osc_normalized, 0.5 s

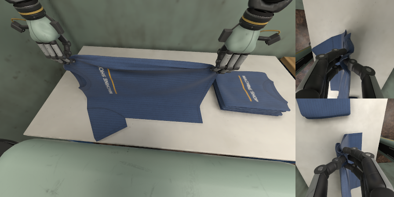R 461 -236 1070, 1 0 -100, -100 0 -1, 1, tips 0 -6 142, 23 4 144, 0 13 147, -23 3 144. L 461 362 1070, 0 0 -100, 100 0 0, 2, tips 0 5 141, 23 -4 144, 0 -14 148, -23 -4 144. Base. Head 5 58. Camera 123 6 1355, 52 5 -85, 9 -100 0

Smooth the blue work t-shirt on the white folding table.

[-0.042, -0.004, -0.182, 0.000, 0.000, 0.000, 1.00, 0.000, 0.000, 0.000, 0.000, 0.000, 0.000, 0.000, 0.000, 0.000, 0.000, 0.000, 0.000, -0.040, 0.006, -0.179, 0.000, 0.000, 0.000, 1.00, 0.000, 0.000, 0.000, 0.000, 0.000, 0.000, 0.000, 0.000, 0.000, 0.000, 0.000, 0.000, 0.000, 0.000, 0.000, 0.000, 0.000]
